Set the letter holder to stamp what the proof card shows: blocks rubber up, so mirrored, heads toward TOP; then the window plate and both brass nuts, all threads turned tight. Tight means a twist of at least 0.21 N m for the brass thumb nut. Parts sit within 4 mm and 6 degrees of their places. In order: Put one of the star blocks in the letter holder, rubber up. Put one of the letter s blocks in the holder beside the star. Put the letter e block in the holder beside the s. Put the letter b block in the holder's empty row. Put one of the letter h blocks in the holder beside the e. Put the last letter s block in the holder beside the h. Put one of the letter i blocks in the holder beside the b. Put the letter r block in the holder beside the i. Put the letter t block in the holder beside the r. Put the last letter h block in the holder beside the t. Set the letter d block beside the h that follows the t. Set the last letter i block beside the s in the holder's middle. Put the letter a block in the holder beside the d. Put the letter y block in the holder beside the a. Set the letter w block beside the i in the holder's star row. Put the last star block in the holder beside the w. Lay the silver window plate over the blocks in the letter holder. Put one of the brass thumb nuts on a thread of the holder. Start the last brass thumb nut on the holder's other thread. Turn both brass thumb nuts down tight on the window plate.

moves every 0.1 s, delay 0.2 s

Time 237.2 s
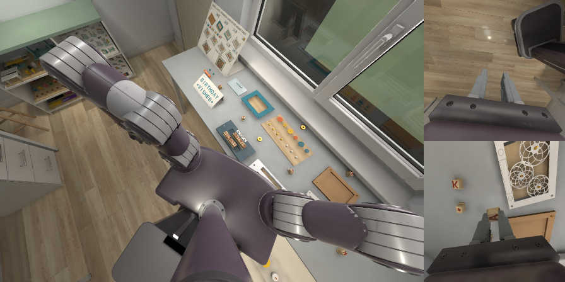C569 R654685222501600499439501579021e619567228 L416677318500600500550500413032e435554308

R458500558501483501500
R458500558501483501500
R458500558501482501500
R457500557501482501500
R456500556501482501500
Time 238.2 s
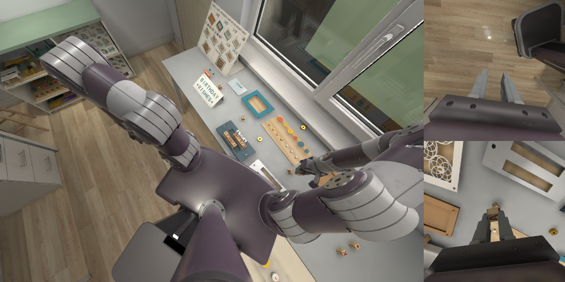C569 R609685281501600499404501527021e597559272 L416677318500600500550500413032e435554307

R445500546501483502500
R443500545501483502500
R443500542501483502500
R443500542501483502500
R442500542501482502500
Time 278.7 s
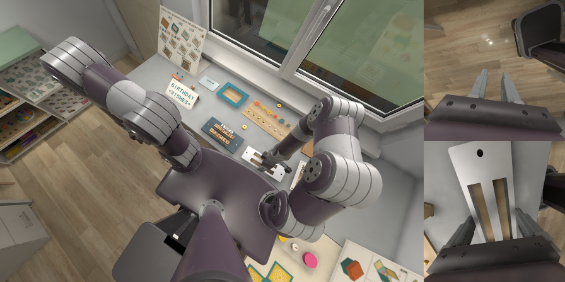C569 R575706293500600500443500418087e576579296 L416678318500600499550500413032e435554307

R501497499500500500490
R501484499
R500470500
R495459502
R489455506500501500500
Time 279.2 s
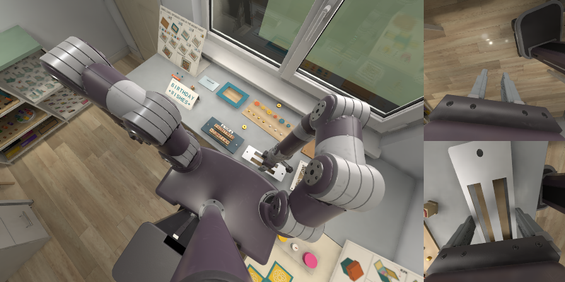C569 R575702294500600500443500418087e575576295 L416678318500600499550500413032e435554307

R477466515
R466481525499501501500
R460492531499502500500
R458497533500502500500e465501514 Le501500500
R456499532
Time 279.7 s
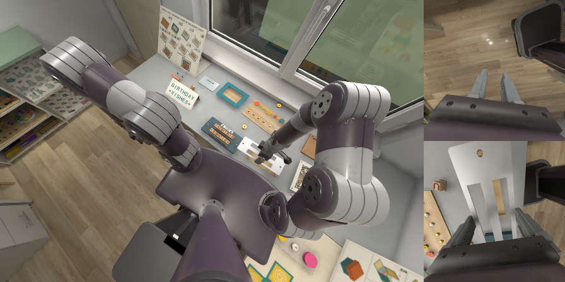C569 R564685302500600500442500419087e564559289 L416677318500600500550500413032e435554307

R456500531501501501500
R456500531501502501500
R456502531501502502500
R458507530500502502500
R458512531500502501500
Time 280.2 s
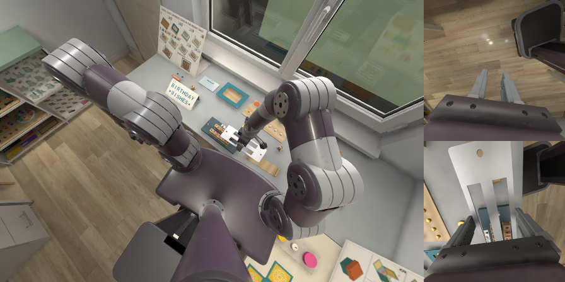C569 R541686319501600500439501421087e546562295 L416678318500600499550500413032e436555307

R460517530
R462520527501501501500
R469517522
R478513516501501501500
R488507509
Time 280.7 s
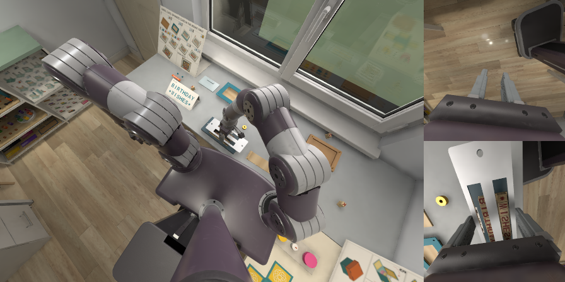C569 R520694334501600499437500423087e533575301 L416678318500600499550500413032e436555307

R496502502
hold
hold
hold
R500501499
R501504499500501500500
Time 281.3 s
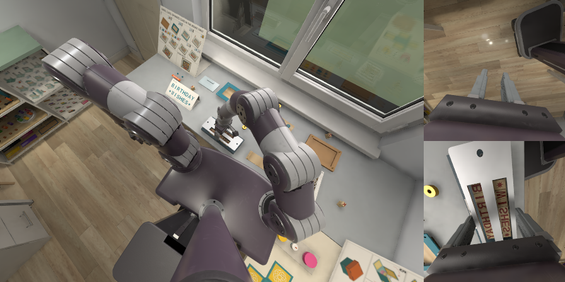C569 R515697338500600500436500423087e529581303 L416678318500600499550500413032e436555307

R501505499
R501505499
R500504499
R500504499
R500505499
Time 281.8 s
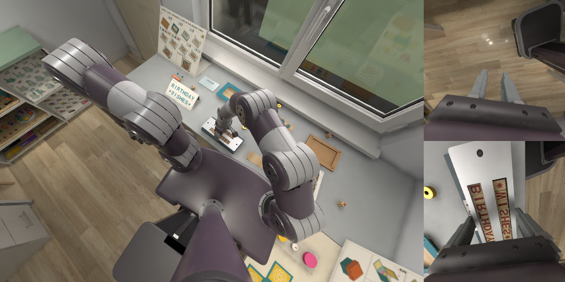C569 R515700337500600500435500424087e529582304 L416678318500600499550500413032e436555307

R501505499
R501505500
R501506500
R500506499
R501499499500500500510
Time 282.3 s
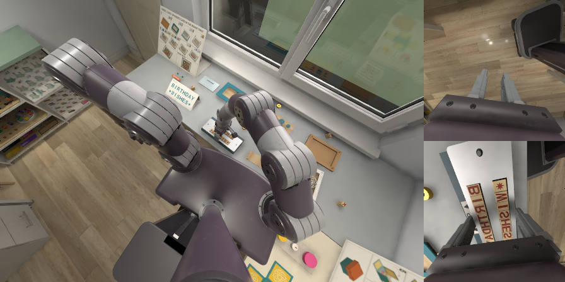C569 R516702337501600499435500424087e529585305 L416678318500600499550500413032e436555307

hold
hold
hold
hold
hold
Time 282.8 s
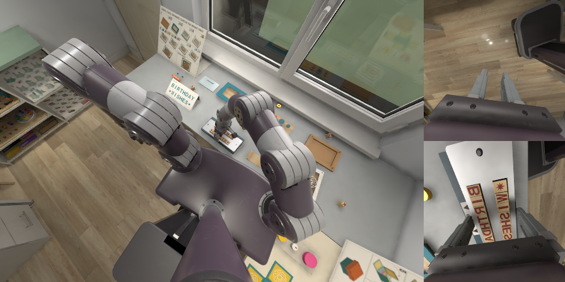C569 R516703337501600499435500424094e528586305 L416678318500600499550500413032e436555307

R500500500500500500460
R500499500500500500460
R500498500500500500490
R501498500500500500490
R501498500501500500490
R501500499
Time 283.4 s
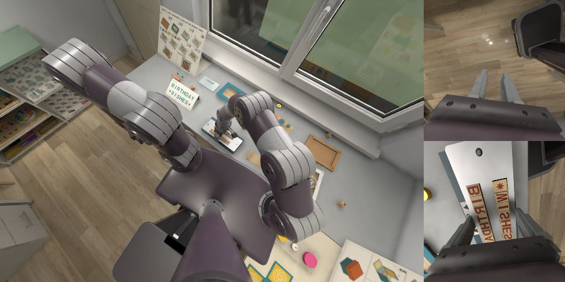C569 R516703337501600499435500424087e528586305 L416678318500600499550500413032e436555307

R501502499500501500500
R501504499
R501505499500501500510
hold
R501501499
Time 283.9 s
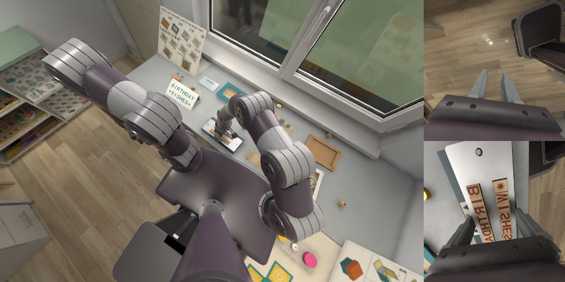C569 R515704338500600499436500424087e529586305 L416678318500600500550500413032e436555307

hold
hold
R500497499
R500488500
R500477500
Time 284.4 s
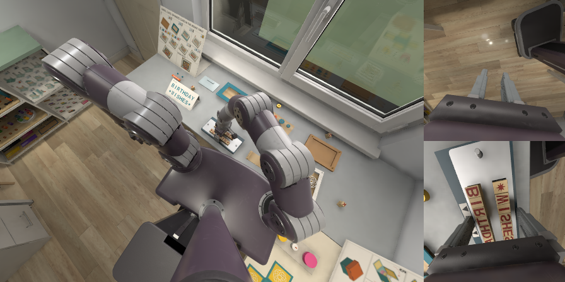C569 R516705337501600499435500424094e528587305 L416678318500600499550500413032e436555307

R501467500
R501462499
R500467499
R500477499
R500487500
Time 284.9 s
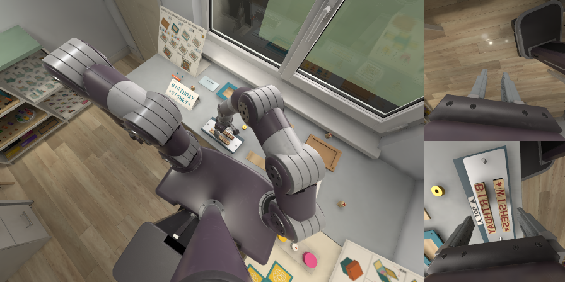C569 R516690338501600500435500424094e530577302 L416678318500600499550500413032e436555307

hold
hold
R501500499
B501500500
B508502496
B520504488
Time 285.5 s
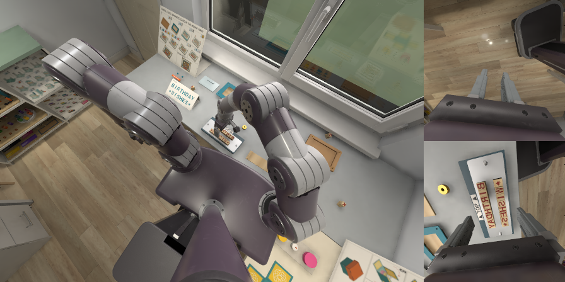C569 R515686338501600499435500424094e531572300 L416678318500600499550500413032e436555307

B534507481
B546509475
B554510470
B558510467
B558511467
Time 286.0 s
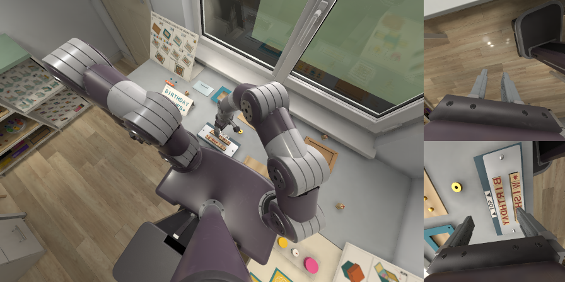C568 R516686339501600499435500424094e531572302 L417678319500600500550500413032e437555309

B554510470
B546509474
B534506481
B521504488
hold
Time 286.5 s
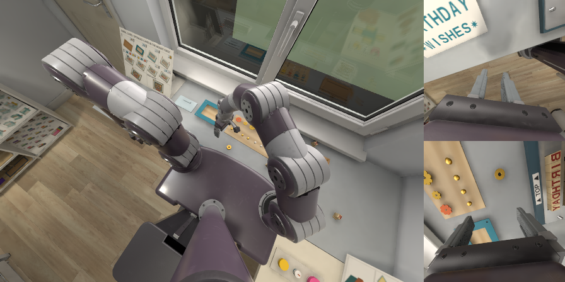C569 R515686337501600499435500424094e530572298 L416678317500600499550499413032e436555305

hold
hold
hold
hold
hold
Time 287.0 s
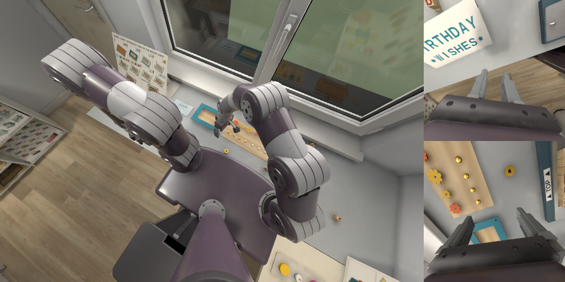C569 R515686338501600499435500424094e531572300 L416678318500600500550500413032e436555307

hold
hold
R515499505500489500490
R531499512500476500472
R545499518500466500500
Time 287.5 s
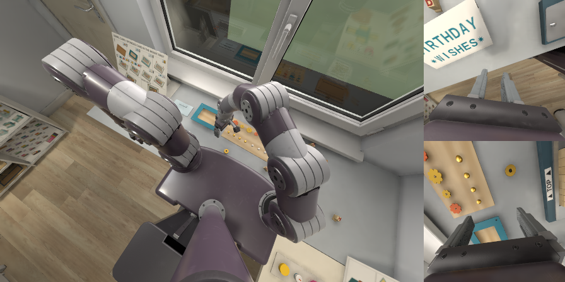C569 R516686338501600499435500424094e531572300 L416678318500600499550500413032e436555307

R555499522500458500482
R559499524500454500500
R560500524500454500489
R560504524500454499500
R559509524500454499500
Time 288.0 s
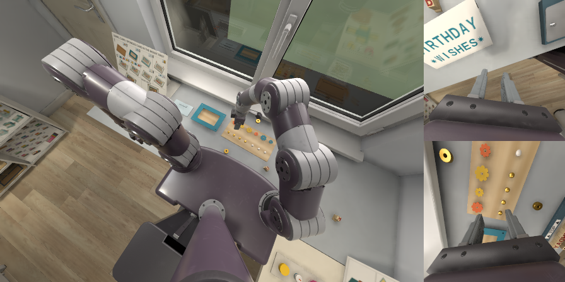C569 R539686348500600499494499400048e545574305 L416678318500600500550500413032e436555307

R557515523501456499500
R553519521501460500500
R541517516501469500500
R529512511501478499500
R516506505501488499500
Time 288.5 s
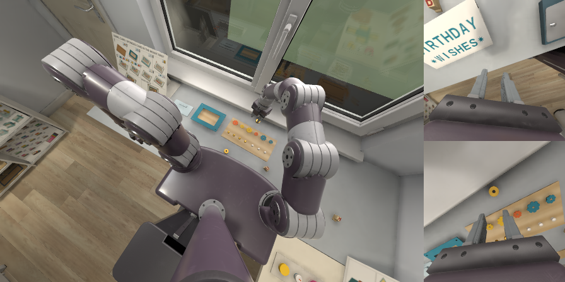C569 R569692360500600498569499428037e564586312 L416678318500600499550500413032e436555307

hold
hold
hold
R499505501
R498511501500499500500
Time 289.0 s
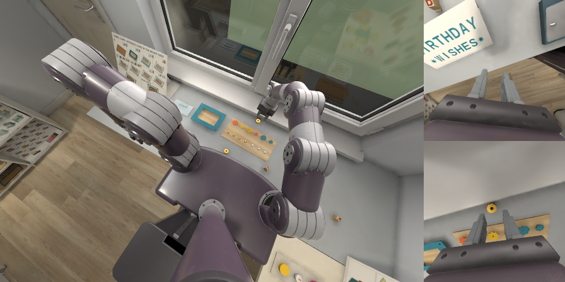C569 R577695363501600499583499444037e568591313 L416678318500600499550500413032e436555307

R498513501
R498513501
R499512501
R500513499
R500514499
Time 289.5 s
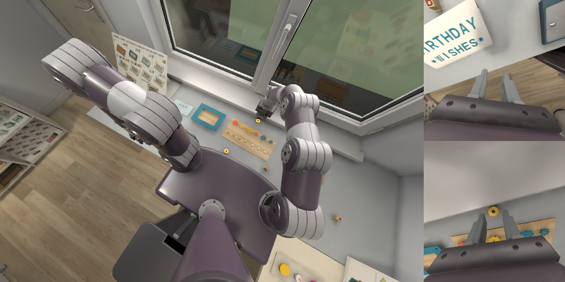C569 R576700364501600499583499444037e567597314 L416678318500600499550500413032e436555307

R500515499
R500511499
R500506499
R500502499
R500500499501500500463
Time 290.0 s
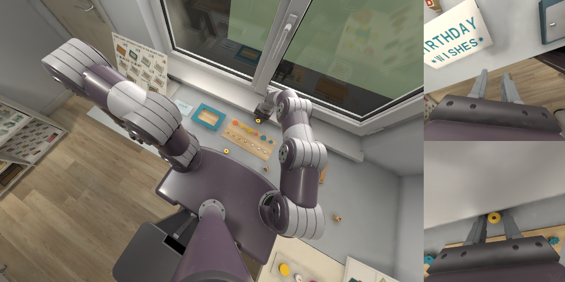C569 R576708364501600499583499444037e567603315 L416678318500600499550500413032e436555307

hold
R501499499
hold
R501496499
R500482499
R499464499500499500500
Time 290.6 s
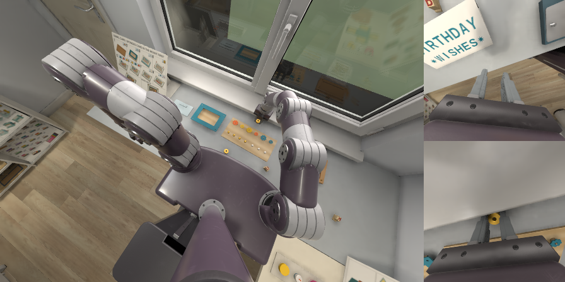C569 R576709364501600499583499444025e568604315 L416678318500600499550500413032e436555307

R493451498500498500500
R483448495499495500500
R463462490499490500500
R444480486499485500500
R434493484499482501500
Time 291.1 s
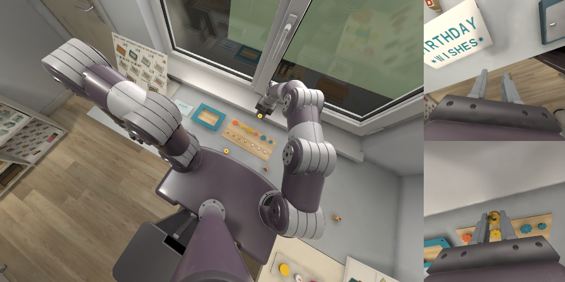C569 R572691364501600500585499447025e565587312 L416678318500600499550500413032e435555307

R431497484499480501500
R432499483499480501500
R434499483499482501500
R445499486500485501500
R460500490500489501500
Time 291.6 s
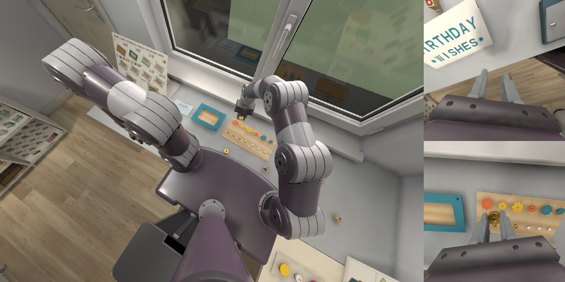C569 R543686357502600499597498474025e546579308 L416678318500600499550500413032e436555307

R479500494500494501500
R493499497
hold
hold
hold
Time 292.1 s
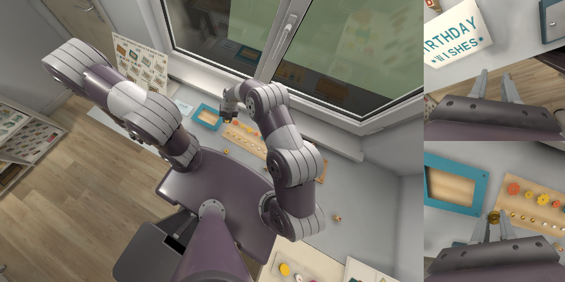C569 R522686352501600499600499494025e535579306 L416678318500600499550500413032e436555307

B494502500
B484506500
B473510500
B463514500
B454517500
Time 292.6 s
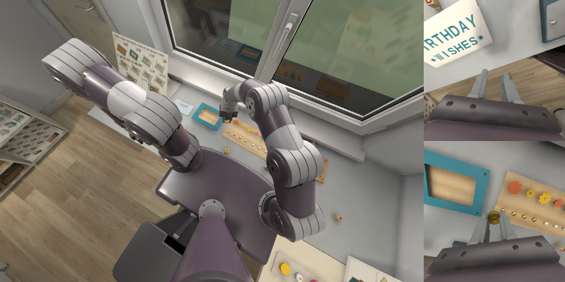C569 R521686351500600499600500494025e534579304 L415678317499600499550499413032e434555305

B448519500
B442522500
B439523500
B438523501
B439522501
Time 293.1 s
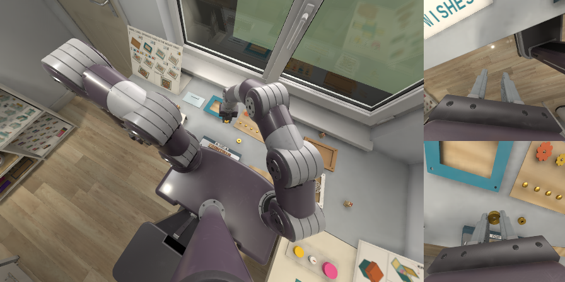C569 R521686352501600499600499494025e535579305 L416678318500600499550500413032e435555306

B443521500
B450519500
B457516500
B466512500
B476509500
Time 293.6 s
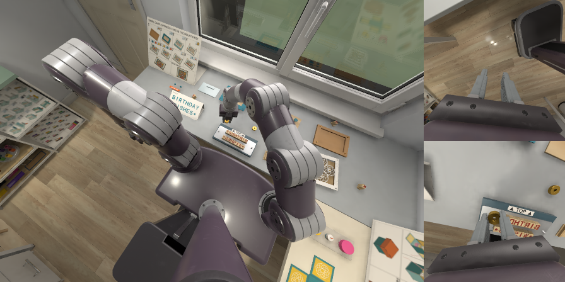C569 R522686353501600500600499494025e536579307 L417678318500600500550500413032e437555308

B488505501
hold
hold
hold
R500499499
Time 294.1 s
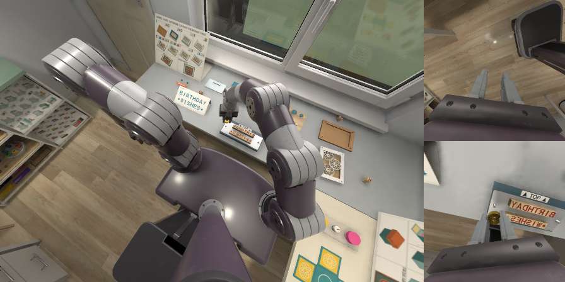C569 R522686353501600500600499494025e536579307 L417678318500600500550500413032e437555307

hold
hold
hold
R501501499
R501511499
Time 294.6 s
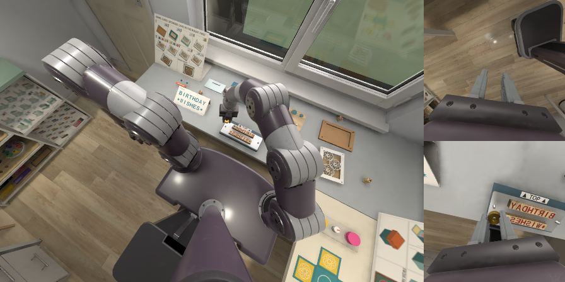C569 R522686352501600499600499494025e535579306 L416678318500600499550500413032e436555307

R501522499
R501525499
R501521499
R501512498
hold
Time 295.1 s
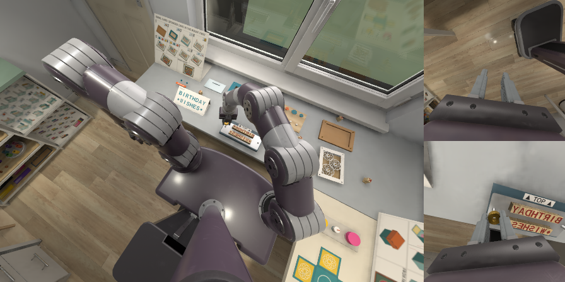C569 R522694352501600499600499494025e535585308 L416678318500600499550500413032e436555307

hold
hold
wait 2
R500500499
R499502498
R499504498
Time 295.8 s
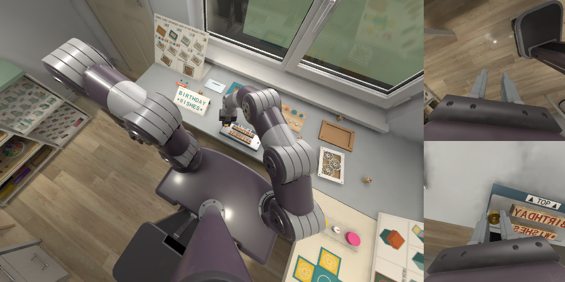C569 R522697352501600499600499494025e535587308 L416678318500600499550500413032e436555307

R499505498
R500505499
R501505499
R501504499
R501504499
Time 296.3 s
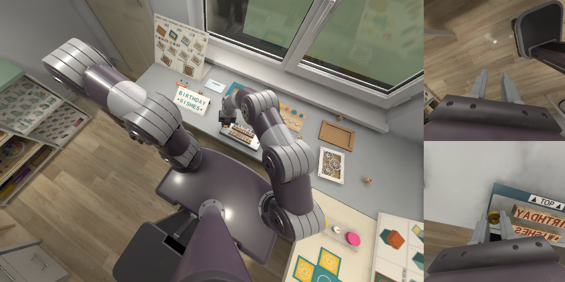C569 R521700352501600499600499494025e534589309 L416678318500600499550500413032e436555307

R501505499
hold
R501501499
hold
hold
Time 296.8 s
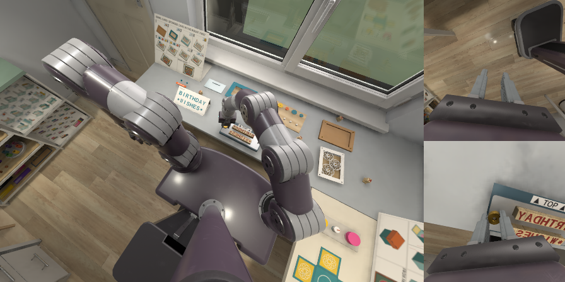C569 R521702352501600499600499494025e534591309 L416678318500600500550500413032e436555307

R501501499500500500518
R501498499
R501483499
R503467500500501500500
R519462502500505500500
R537465504500509500500
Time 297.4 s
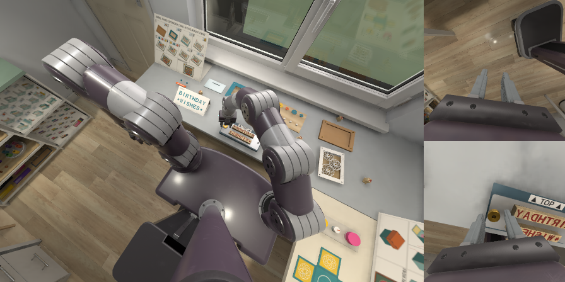C569 R522697351501600500600499494043e534588308 L416678318500600499550500413032e436555306

R554478507500513500500
R566492509500515500500
R570504509500516500500
R570510509500516499500
R567518508500516499500
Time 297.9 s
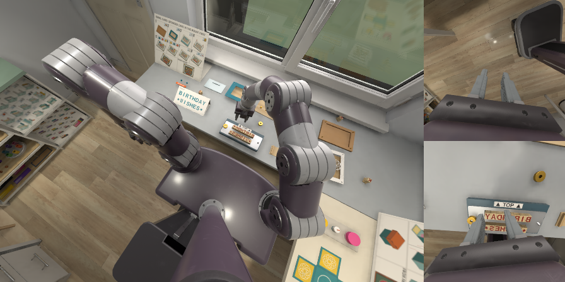C569 R546686355500600500596500474043e548577308 L416678318500600499550500413032e436555307

R561524508500515499500
R549524505500512499500
R535518504501508499500
R518509502501504499500
R506502500
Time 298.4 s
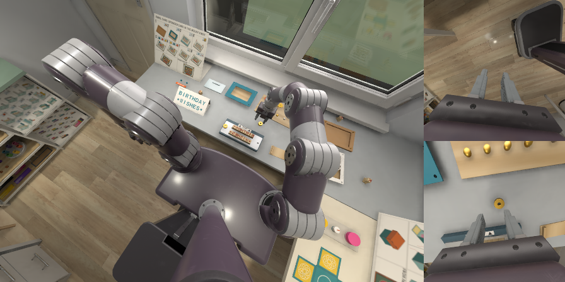C569 R576697359500600499587500450043e567588311 L416678318500600499550500413032e435555306

hold
hold
R501511498 L513501510500500500503
R502523497500501500500 L528504523500499500505
R502525498 L540507535
